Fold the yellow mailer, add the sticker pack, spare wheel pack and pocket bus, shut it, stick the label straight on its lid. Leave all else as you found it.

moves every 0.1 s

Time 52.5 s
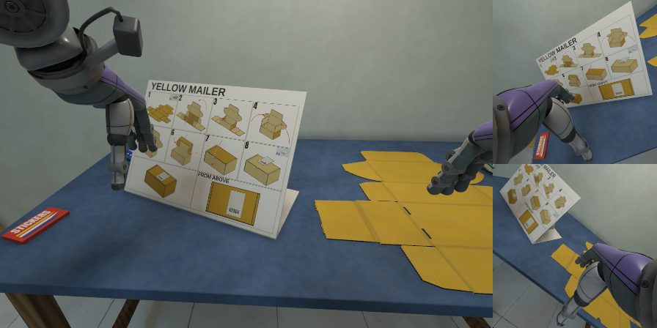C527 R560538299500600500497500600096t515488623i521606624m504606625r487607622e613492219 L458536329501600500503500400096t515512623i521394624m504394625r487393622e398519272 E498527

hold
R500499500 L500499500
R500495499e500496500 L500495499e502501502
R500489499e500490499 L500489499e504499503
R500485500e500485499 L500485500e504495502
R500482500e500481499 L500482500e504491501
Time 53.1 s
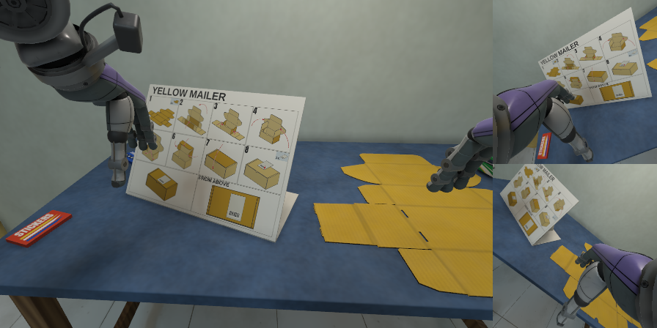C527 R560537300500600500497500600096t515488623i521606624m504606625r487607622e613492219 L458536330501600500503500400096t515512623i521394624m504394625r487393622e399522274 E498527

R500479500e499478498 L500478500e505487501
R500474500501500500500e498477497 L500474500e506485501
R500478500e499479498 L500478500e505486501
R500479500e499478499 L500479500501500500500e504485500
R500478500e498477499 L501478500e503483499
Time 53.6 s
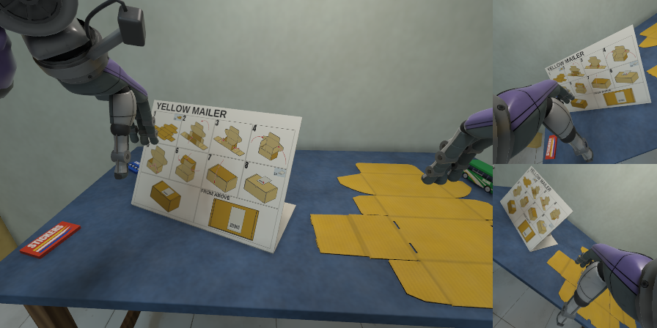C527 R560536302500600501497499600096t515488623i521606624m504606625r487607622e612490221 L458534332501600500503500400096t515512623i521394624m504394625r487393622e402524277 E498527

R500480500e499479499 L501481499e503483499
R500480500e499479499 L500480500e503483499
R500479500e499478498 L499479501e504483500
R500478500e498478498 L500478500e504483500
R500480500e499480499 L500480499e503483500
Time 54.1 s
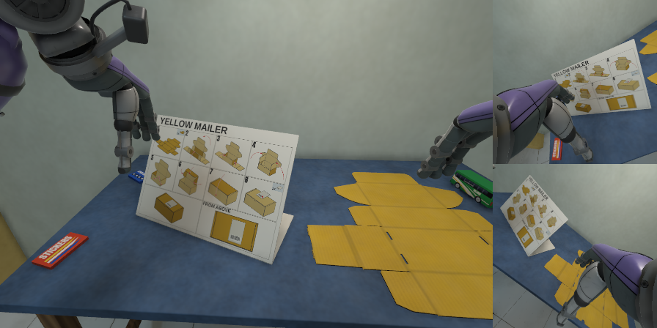C527 R560536305500600501497499600096t515488623i521606624m504606625r487607622e611489223 L458534335501600501503501400096t515512623i521394624m504394625r487393622e403526279 E498527

R500482500e499480499 L500481500e503484499
R500479500e499479498 L500479501e503482500
R500480500e499479499 L500480500e503483499
R500478500e499478499 L500479500e503482499
R500478500e499478498 L500479500e503481499
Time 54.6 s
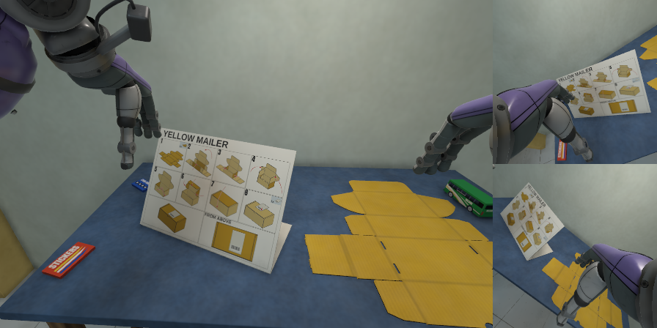C527 R560535308500600501497499600096t515488623i521606624m504606625r487607622e610489225 L458533338501600501503501400096t515512623i521394624m504394625r487393622e405529282 E498527

R500479500e499478498 L500479500e503481499
R500481500e499478498 L500480500e503482499
R500480500e499478498 L500480500e503482498
R500478500e499477498 L500478499e503481498
R500479500e499477498 L500480499e503481497
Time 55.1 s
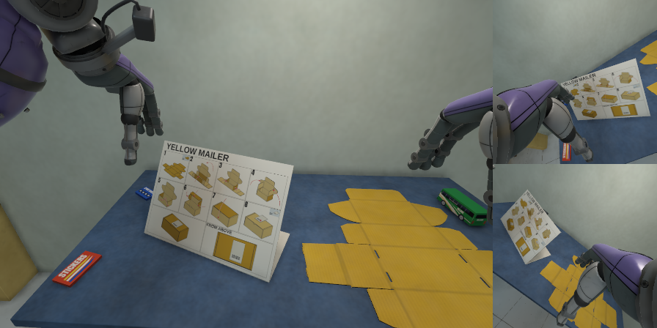C527 R560535311500600501497499600096t515488623i521606624m504606625r487607622e609489227 L458533340501600501503501400096t515512623i521394624m504394625r487393622e407530284 E498527

R500482500e499477498 L500481500e503483497
R500479500e498476497 L500479500e504482497
R500480500e498476497 L501481500e504482497
R500483500e499477499 L500484500e504484496
R500486500e499476499 L500486501e504485495
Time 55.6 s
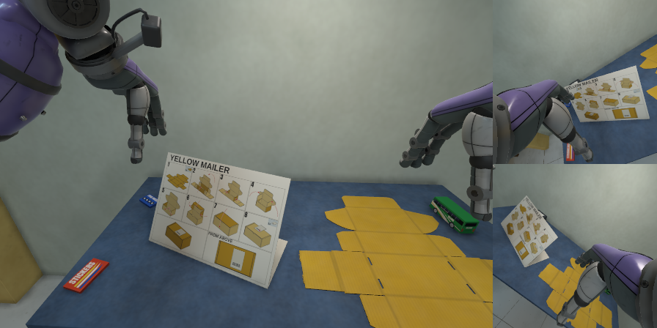C527 R560537315500600501497499600096t515488623i521606624m504606625r487607622e608488231 L458535345501600501503501400096t515512623i521394624m504394625r487393622e408532287 E498527

R500490501e498478500 L500490501e504488494
R500496501499500500500e499487501 L500497501499500500500e504496497
R500500501 L500501501e504502501
L500501501
hold
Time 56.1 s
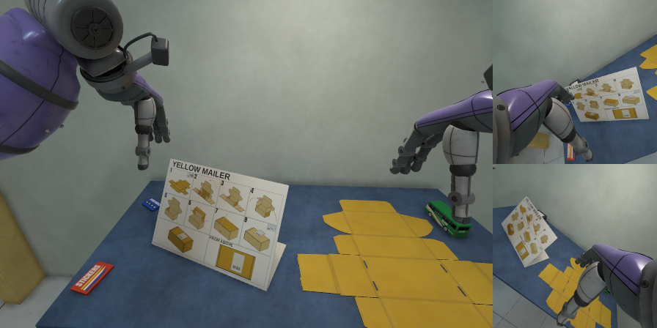C527 R560541319500600500497500600096t515488623i521606624m504606625r487607622e607488235 L458540349501600500503500400096t515512623i521394624m504394625r487393622e410537289 E498527

R500498499
hold
hold
B501498500
B502495500
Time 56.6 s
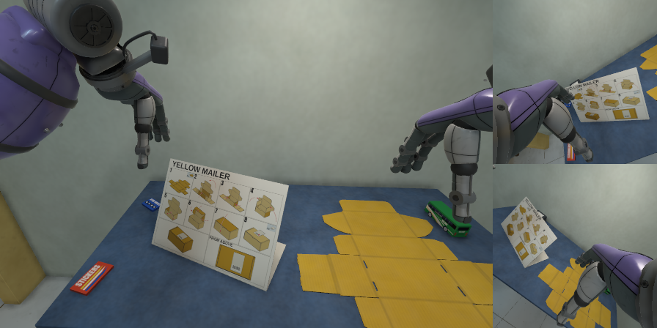C527 R560541319500600500497500600096t515488623i521606624m504606625r487607622e608488235 L458539349501600500503500400096t515512623i521394624m504394625r487393622e410537289 E498527

B503493499
B504490498
B505486498
B506483499
B508481498
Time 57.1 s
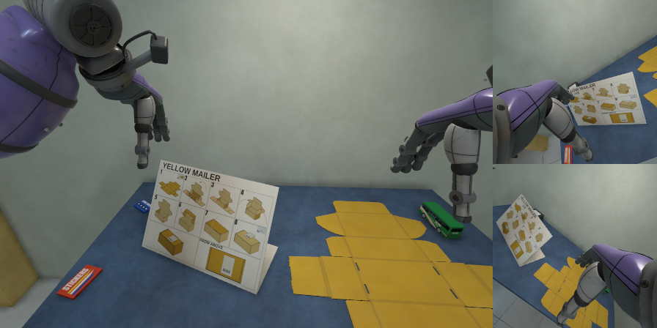C527 R560541319500600500497500600096t515488623i521606624m504606625r487607622e606488234 L457539349501600500503500400096t515512623i521394624m504394625r487393622e409537288 E498527

B509478498
B509476497
B510474497
B511472497
B512469497
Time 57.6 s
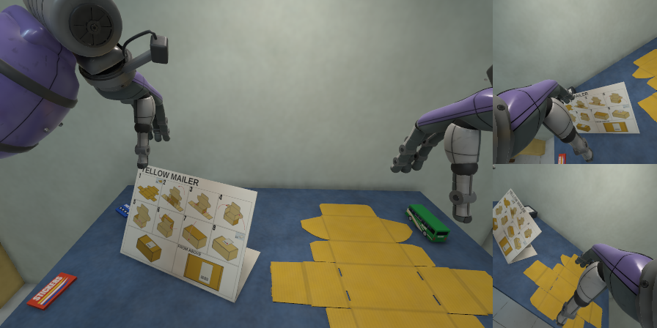C527 R560541319500600500497500600096t515488623i521606624m504606625r487607622e606488234 L458539349501600501503501400096t515512623i521394624m504394625r487393622e409537288 E498527

B513467496
L501500500 B514466496
B514465496
B514464496
B514463496
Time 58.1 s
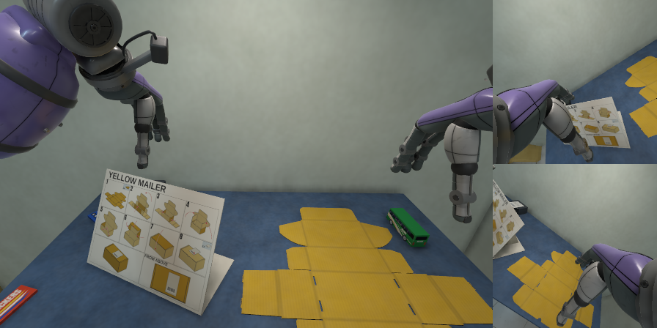C527 R560541319500600500497500600096t515488623i521606624m504606625r487607622e605488234 L458539348501600501503500400096t515512623i521394624m504394625r487393622e408537288 E498527

B515461496
B515461496
B515461496
B516461496
B516461496
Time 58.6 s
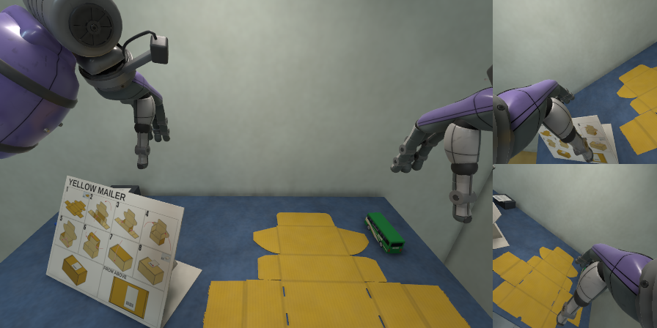C527 R560541319500600500497500600096t515488623i521606624m504606625r487607622e605488234 L458539348501600501503501400096t515512623i521394624m504394625r487393622e408537288 E498527

B515461496
B515461495
B515462495
B514464496
B513466497
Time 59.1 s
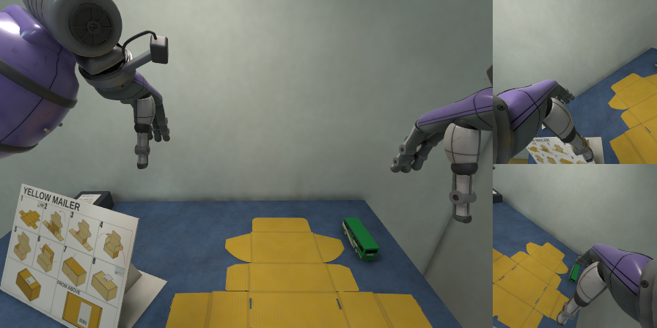C527 R560541319500600500497500600096t515488623i521606624m504606625r487607622e605488234 L457539348501600500503500400096t515512623i521394624m504394625r487393622e408536287 E498527

B513467497
B512469496
B512471496
B511472497
B510474498
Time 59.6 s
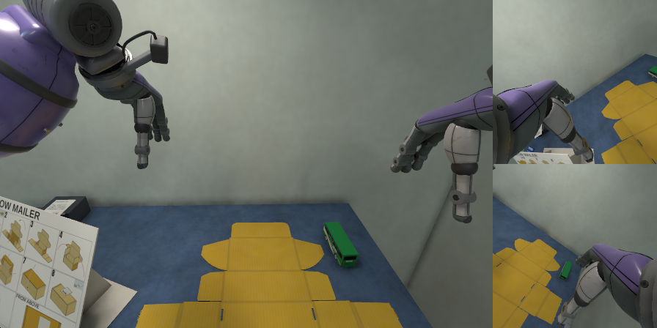C527 R560541319500600500497500600096t515488623i521606624m504606625r487607622e606488234 L457539348501600500503500400096t515512623i521394624m504394625r487393622e408536288 E498527

B509477498
B508479498
B507483498
B506485498
B505488498
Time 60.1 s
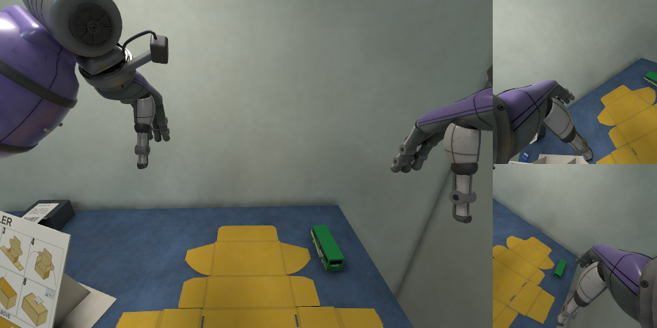C527 R560541319500600500497500600096t515488623i521606624m504606625r487607622e607488234 L457539348501600500503500400096t515512623i521394624m504394625r487393622e409536288 E498527

B504491499
B502494500
B501496500
hold
hold
hold
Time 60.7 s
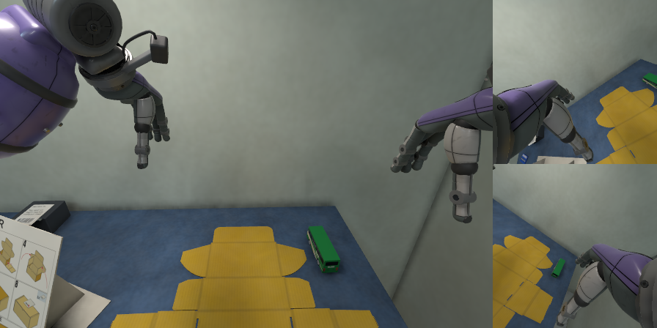C527 R560541319500600500497500600096t515488623i521606624m504606625r487607622e607488235 L457539348501600501503500400096t515512623i521394624m504394625r487393622e410536289 E498527

E500502
E501519
E503548
E506576
E507589
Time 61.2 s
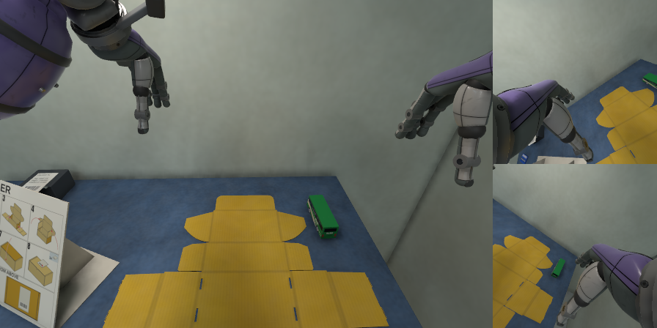C536 R561537319500600500498500600096t515488623i521606624m504606625r487607622e607484235 L459535350501600501502500400096t515512623i521394624m504394625r487393622e411533291 E499536

E506579
E503550
hold
hold
hold
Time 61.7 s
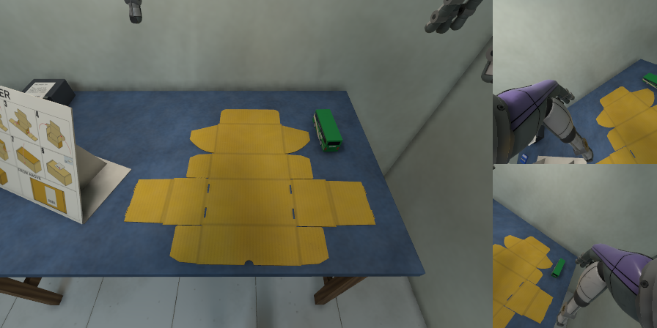C552 R563531322500600500500500600096t515488623i521606624m504606625r487607622e608478236 L461529355501600500500500400096t515512623i521394624m504394625r487393622e412527296 E500552

hold
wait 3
Li499500500m500508500r500502501
Li497500500m500530494r500525500
Li495500500m501552474r501555484
Lm502549454r502558458
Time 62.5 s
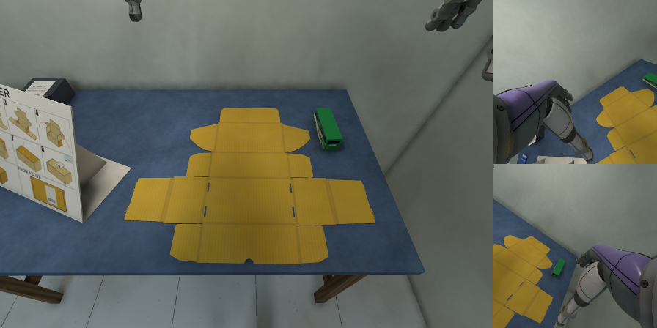C552 R563531322500600500500500600096t515488623i521606624m504606625r487607622e608478236 L461529355501600500500500400079t515512623i517395624m505440608r488439613e412527296 E500552

Li497500500m502527459r502535447
Lm501508477r501509466
Lr501501486
Lr500500496
hold
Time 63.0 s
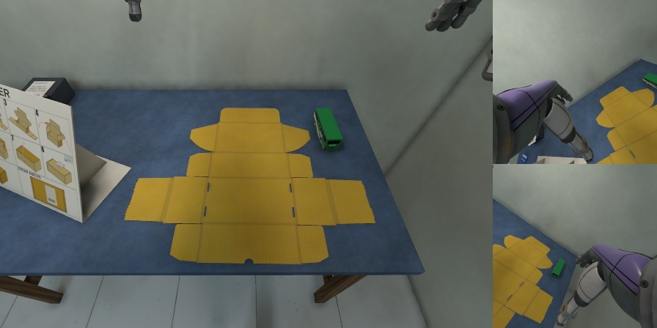C552 R563531322500600500500500600096t515488623i521606624m504606625r487607622e608478236 L461529355501600501500501400072t515512623i515395624m506456575r490460567e412527296 E500552

Ri499500500m500491500r500498500 Lr500500499
Ri497500500m500470494r500475500
Ri495500500m501448474r501445484
Rm502451454r502443458
Ri497500500m502473459r502465447
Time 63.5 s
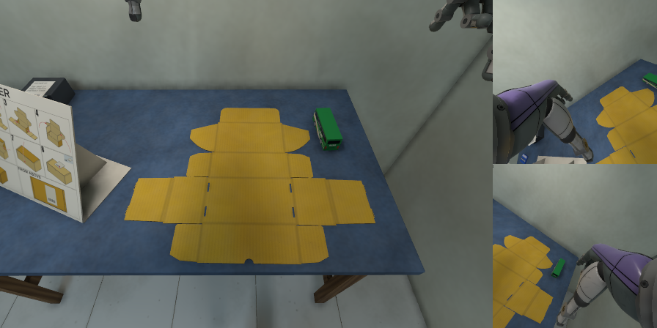C552 R563531322500600500500500600073t515488623i516604624m505547588r489544591e608478236 L461529355501600500500500400072t515512623i515395624m506456574r490460566e412527296 E500552

Rr501491467
Rm500499493r501499487
Rr501500496
R498504499500498500500t500503501i500493502 L501504500500502500500t500497501i500508502
R488519493500492500500t500509501i500487501 L506519499500508500500t500491501i500513501e490505494
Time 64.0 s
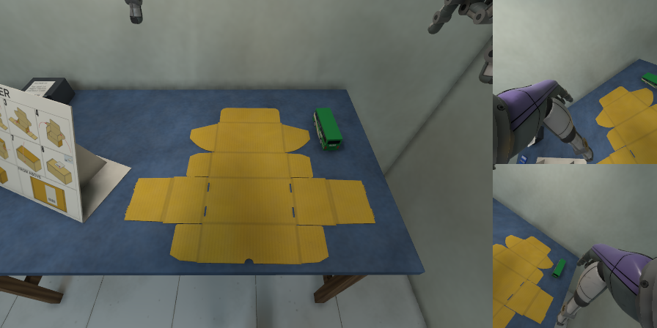C552 R562532322500600500499500600070t515488623i515603624m506544575r490540567e608479237 L461530355501600500499500400070t515512623i515397625m506456574r490460566e412527296 E500552

R479534487500486500500t500511501i500485501 L510535498500515500500t500489501i500508501e485514490
R475541484500483500500t500512500i500489499 L511542497500518500500t500489500i500504500e487523490
R474542484500482500500t500512500i500489500 L512543497500519500500t500495500i500503500
R475541485500482500500t500512500i500487500 L512541497500518500500i500502500
R475540486500483501500t500513500i500487500 L512541497500518499500t500491501i500510501m500500498r500500498e497528492
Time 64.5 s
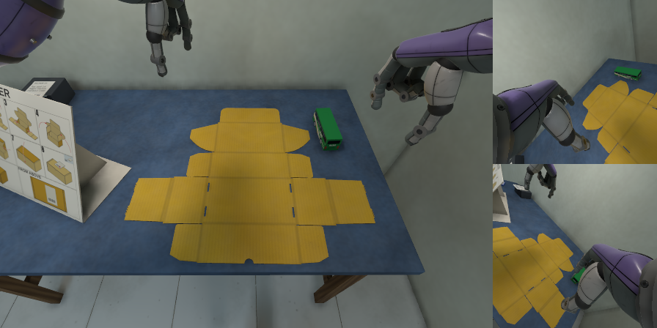C552 R548555313501600500466500594036t515510624i515578625m506544575r490540566e611484242 L468554353500600500465500406051t515498624i515409626m506456574r490460566e406538292 E500552

R475541488500483501500t500511500i500489500 L512543497500518499500t500498500i500501500m500500499r500500499
R476540491500483500500t500510500i500495500 L512542497500518499500t500494500i500505500m500500499
R476541492500482500500t500501500i500499500 L512542497500518500500t500503499i500496499m500500501r500500501
R476541493500483501500t501506499i501490498m500500499r500500499 L511541497500518500500
R475543490500483501500t500501500i500498500m501500500 L512542497500518500500
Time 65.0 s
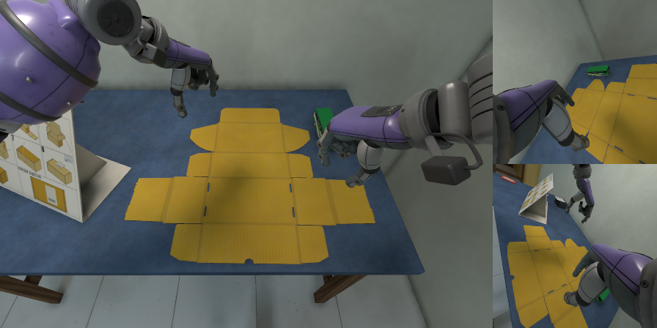C552 R534578308500600500437500578019t516521624i516567625m506544574r490541566e609491259 L475577351500600500434500424048t515496624i515410625m506456574r490460566e406551287 E500552

R475543486500483500500t499504500 L512541497500517500500
R475542482500483500500t500509499i500493499m500500499 L512541497500518500500
R475541479500483501500t501520495i502481494m500500497r500500497 L512541497500518500500
R475539477500483501500t500502500i500499500m499500500r499500500 L512541497500518499500
R475539477501482500500t500493502i499511503m500500502 L513542496500518499500
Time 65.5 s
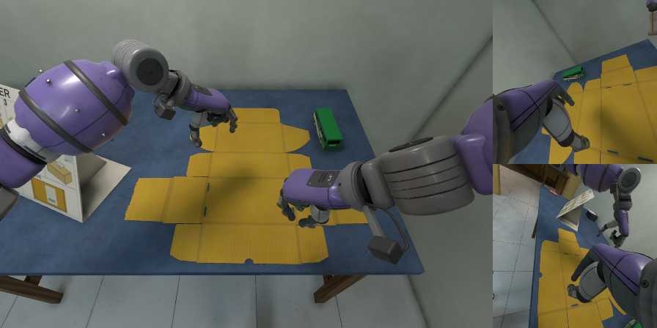C552 R521598298500600499417501556001t516534622i517556622m506544572r490540564e604508278 L481597350500600500415500448049t515497624i515410625m506456574r490460566e410561286 E500552

R475539482501483500500i498513503m500500502r500500502 L512541497500518500500
R475541485500483500500t500495501 L512542497500518500500
R475542485500482501500 L512542497501518500500
R475541485500482501500i500501500e468530525 L512542496501518500500
R483529490500487500500e470515520 L511540497500516500500
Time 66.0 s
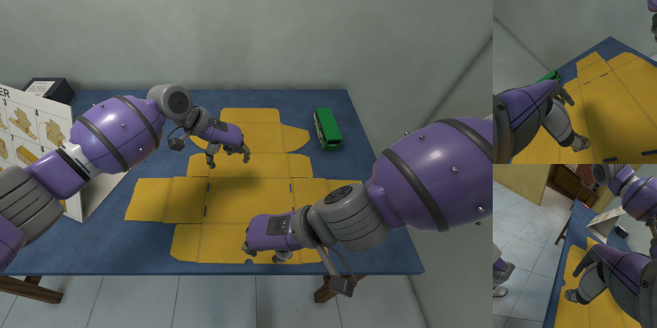C552 R507622288500600499403500523018t515524625i515569625m506544574r490540566e589526293 L488622348500600500402500482049t515497624i515410625m506456574r490460566e421569287 E500552

R493513496e485504509 L508535498500513500500
Re497501501 L505520499
hold
L500500499
hold
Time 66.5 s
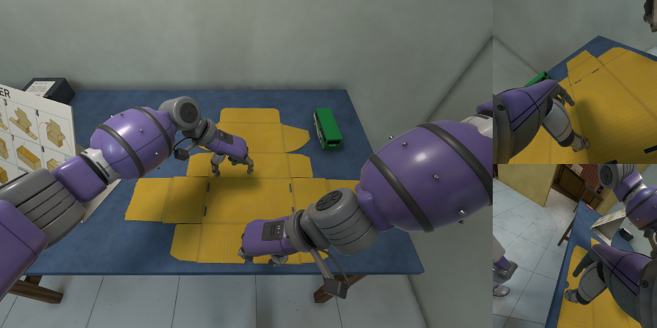C552 R506624287500600500402500521018t515524625i515570625m506544574r490540566e586527295 L490630347500600500400500491049t515497624i515410625m506456574r490460566e427571288 E500552

L499500500500501500500
R502500501
R507500502500502500500 L500500500500500500500
R513500504499505499500
R519500505498507498500
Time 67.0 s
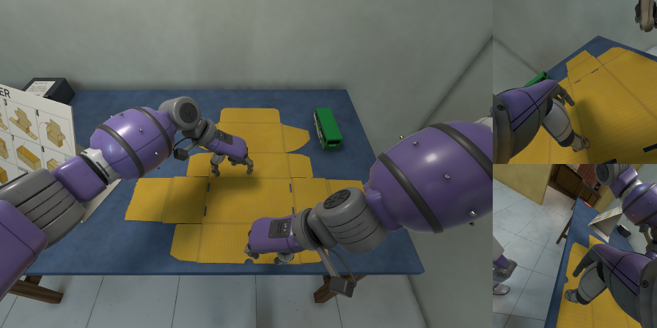C552 R510624289501600499403502525018t515524625i515570625m506544574r490540566e588527294 L489630347500600500400500491049t515497624i515410625m506456574r490460566e427571288 E500552

R524500506497508497500
R529500506496511497500
R534500505495513497500
R537499504494515498500e527492477
R539498502493517499500e531493471
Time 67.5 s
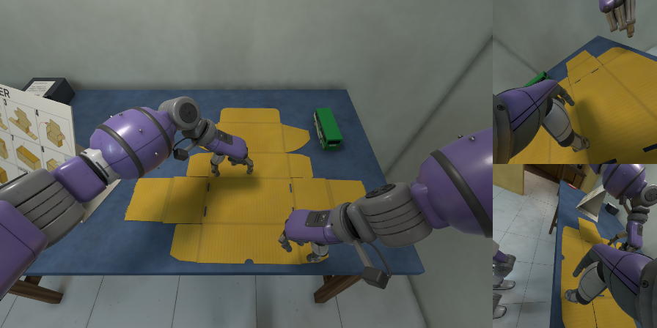C552 R528623291504599489412509547018t515524625i515570625m506544574r490540566e600522284 L489630347500600500400500491049t515497624i515410625m506456574r490460566e427571287 E500552

R538497498493519500500e530495467
R537496496492521501500e529496463 L500499501
R533496492491522504500
R528496489492523506500
R524496487492524508500e525505451
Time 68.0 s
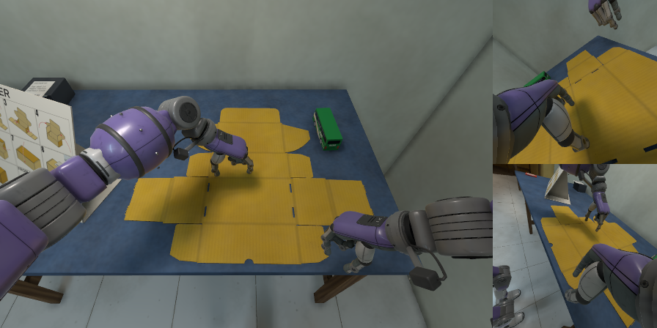C552 R544621287491597476435513575018t515524625i515570625m506544574r490540566e616521262 L489630347500600500400500491049t515497624i515410625m506456574r490460566e427571287 E500552

R519497487492523509500e521511449
R515498489494522509500e518517445
R513501490496519507500e513522445
R511505491499514504500e507528447
R508509493501508500500e500534450
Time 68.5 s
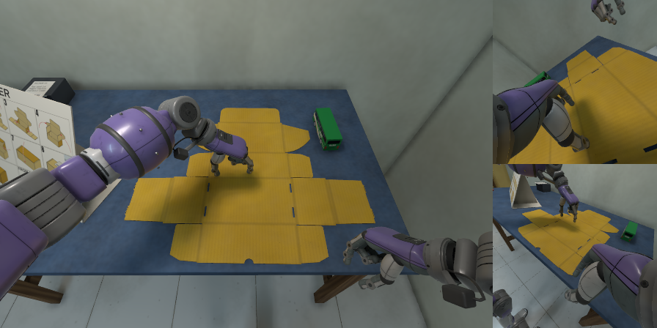C552 R552622280467591476466513593018t515524625i515570625m506544574r490540566e624531233 L489630348500600500400500491049t515497624i515410625m506456574r490460566e427571288 E500552

R504514494502501496500e495541457
R495516496503495493500e489549466
R487517497503490493500e483553475
R479514499503485494500e479553486 L500500500
R470510501503482495500e475553496
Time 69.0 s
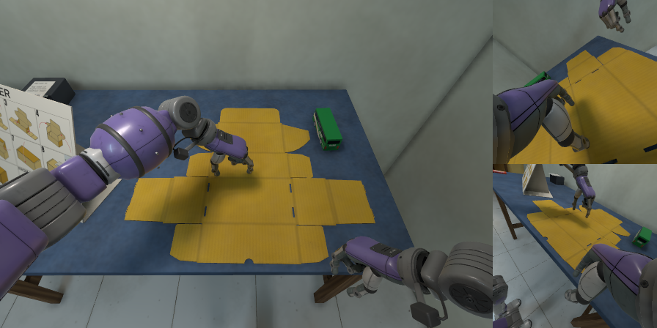C552 R546630279481595477452512587018t515524625i515570625m506544574r490540566e617558216 L490630347500600500400500491049t515497624i515410625m506456574r490460566e427571288 E500552

R463506503504480497500e473550505
R458501504505477499500e470547512
R455496505506475499500e468544518
R456492506507475500500e468537523
R457489506507475500500e468531526
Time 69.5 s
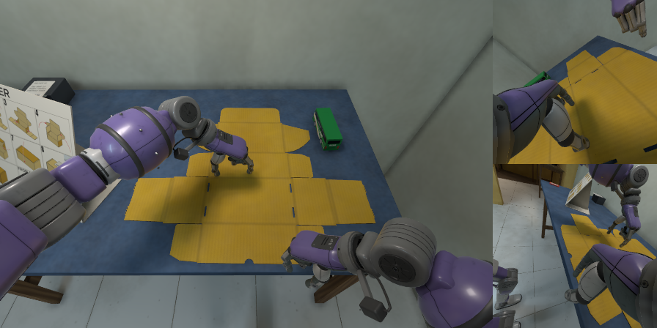C552 R523629282493598482419505558018t515524625i515570625m506544574r490540566e601582224 L490630347500600500400500491049t515497624i515410625m506456574r490460566e427571288 E500552

R459486505508475500500e469526527
R464485504508477500500e472520526
R469485503508479500500e475516525
R474486503507482500500e477511522
R478487502506484500500e480508519
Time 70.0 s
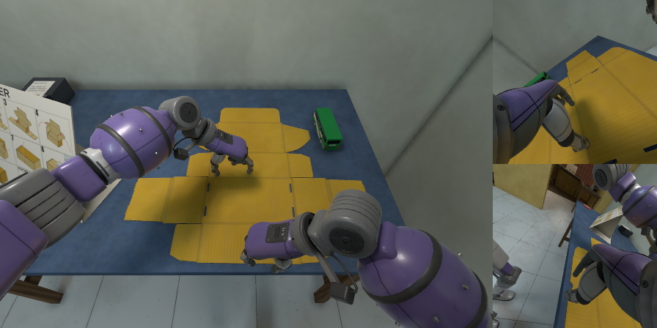C552 R506621284499600495403500522018t515524625i515570625m506544574r490540566e585593238 L490630348500600500400500491049t515497624i515410625m506456574r490460566e427571288 E500552

R483490502505488500500e485505515
R488493501504491500500e489504511
R493495501503495500500
R498498500501498500500
hold
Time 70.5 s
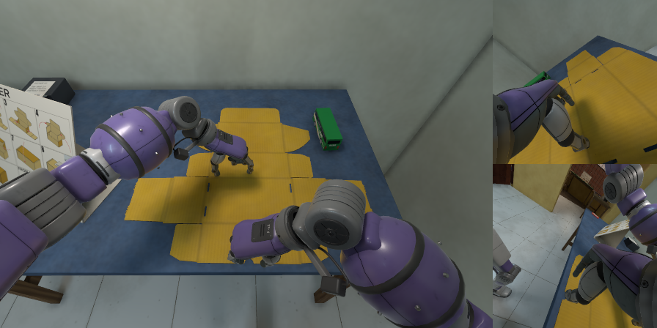C552 R501618285500600500401500510018t515524625i515570625m506544574r490540566e580595243 L490630347500600500400500491049t515497624i515410625m506456574r490460566e427571288 E500552

R500500500
hold
L500501500
R500506500 L500511500
R500514500 L500523500
R500519500 L500523500
R500520500 L499517500
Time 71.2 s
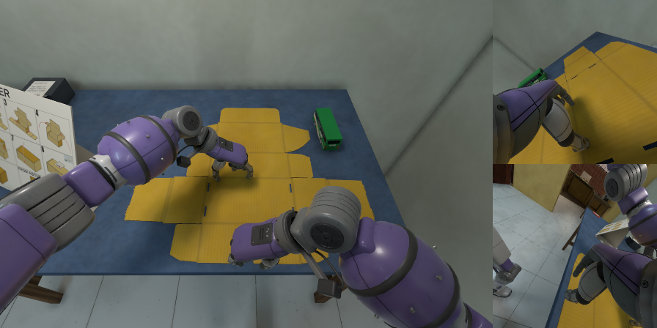C552 R501622285500600500401500511018t515524625i515570625m506544574r490540566e581595241 L489636347500600500400500491049t515497624i515410625m506456574r490460566e430573287 E500552

R500519500 L500512500
R500518500 L500511500
R500512500 L499510500
R501505501 Lt499499501
Li499498500
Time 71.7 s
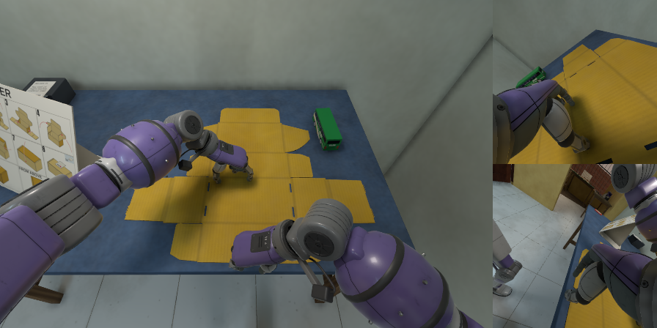C552 R501631285500600500401500511018t515524625i515570625m506544574r490540566e581596239 L490640348501600500400501491050t516498624i516411625m506456574r490460566e432574288 E500552

hold
L498510499i499497500
Lt498498500
R500499502 Li499496500
R500499503 Lt498498500
hold
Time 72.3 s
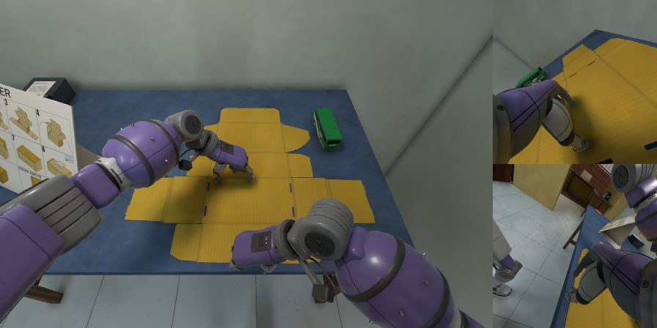C552 R501631285500600500401500511018t515524625i515570625m506544574r490540566e581596239 L490639348501600500400501491049t516498624i515411625m506456574r490460566e432574287 E500552

Lt497497500i498496500
Li498495500
L499510500500500501500
R499502501 L499511500
R496508501 L499512500
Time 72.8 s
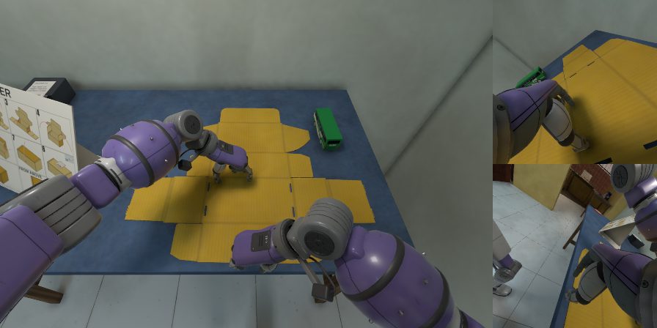C552 R501631285500600500401500511018t515524625i515570625m506544574r490540566e581596239 L490639348501600500400501492049t516497624i515411626m506456574r490460566e432574287 E500552

R495513501500501500500 Li499495499
R497515503500502499500 L499513500i499494499
R499515504499503499500
R500515505499503499500 Lt497497501
R501513506500503500500
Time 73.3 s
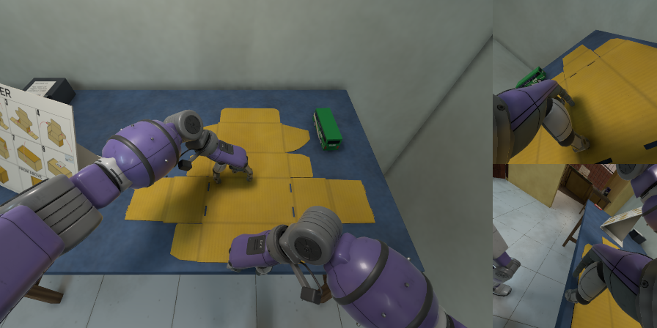C552 R500639286501600499401502515018t515524625i515570625m506544574r490540566e578597238 L490639348501600500400501491049t516498624i515410626m506456574r490460566e432574288 E500552

R501507507500503500500 Li498493499
R500502508500504500500 Lt498495500i500501500
R500501509500504499500 Lt499489500i501510501m500500498r500500498
R500501508500503500500 Lt500479499i502520500m500500497r500500497
Lt500475499i502524500m500500497r500500497
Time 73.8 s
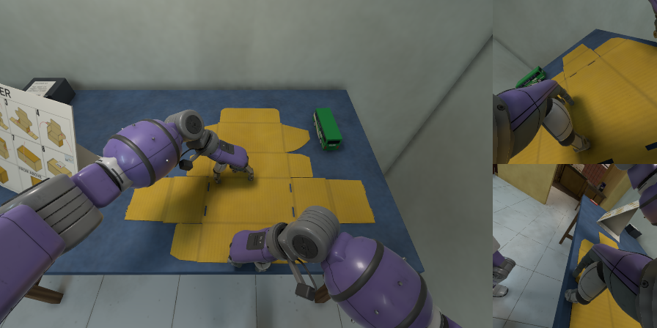C552 R500640289501600499402501521017t515524625i516568625m506544574r490540566e577598238 L490639349500600501400500491051t517498624i515408625m506456572r490460564e432574288 E500552

Ri499502501 Lt499478500i501521500m500500497r500500497
Lt500488500i501512500m500500497r500500497
Ri498503501 Lt499497500i500503500m500500497r500500497
Ri498504500 Lt499501500i500499500m500500497r500499497
R501502504 Lt499503500i500497500m500500497
